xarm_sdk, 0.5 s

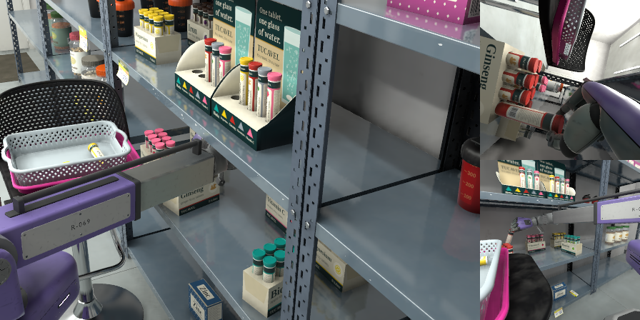R 226 827 222, -3 92 -40, -98 4 17, 9, tips 15 24 122, 15 65 123, 7 33 72, -8 29 66, -17 31 58. Camera 739 -678 982, -24 86 -45, 96 28 2
arm.set_servo_cartesian([226.0, 826.6, 221.9, 156.8, 64.4, -113.3])
arm.set_gripper_position(86)
arm.move_thumb(15.3, 24.4, 121.9)
arm.move_index(15.5, 64.9, 122.6)
arm.move_middle(7.0, 32.6, 72.3)
arm.move_ring(-8.2, 28.9, 65.7)
arm.move_little(-17.0, 30.6, 58.0)

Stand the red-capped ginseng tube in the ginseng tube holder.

arm.set_servo_cartesian([226.2, 827.3, 214.2, 156.8, 64.3, -113.3])
arm.set_gripper_position(0)
arm.move_thumb(16.1, 33.3, 119.8)
arm.move_index(16.0, 59.6, 121.6)
arm.move_middle(7.0, 32.6, 72.5)
arm.move_ring(-8.6, 29.1, 64.0)
arm.move_little(-16.2, 30.7, 58.6)
